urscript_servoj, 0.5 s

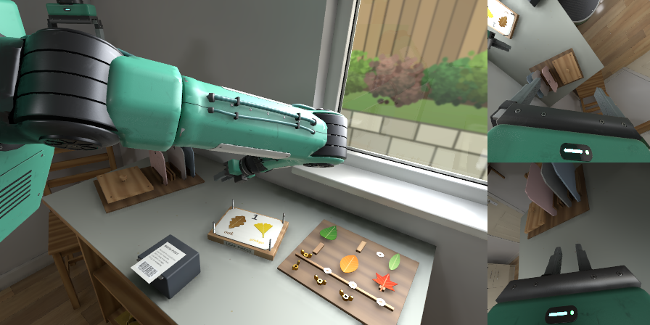R joints 54 62 -85 77 -31 39 -61, 628 -374 110, 37 73 -58, 57 -67 -47, 28. L joints 114 16 -93 80 112 -97 65, 606 19 541, 0 0 -100, 0 100 0, 110. Torso joints 821. Base. Camera -252 -444 614, 90 -1 -45, -1 -100 1
servoj([0.9415, 1.0884, -1.4868, 1.3392, -0.5344, 0.6754, -1.0643]) # right
rq_move(190) # right
servoj([1.9830, 0.2860, -1.6214, 1.3997, 1.9484, -1.7017, 1.1295]) # left
rq_move(0) # left
set_torso([0.821])
set_base([0.000, 0.000, 0.0000])

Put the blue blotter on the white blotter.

servoj([0.5830, 0.7876, -0.9334, 1.1942, -0.2594, 0.5103, -1.8342]) # right
set_base([0.000, 0.000, -0.0001])
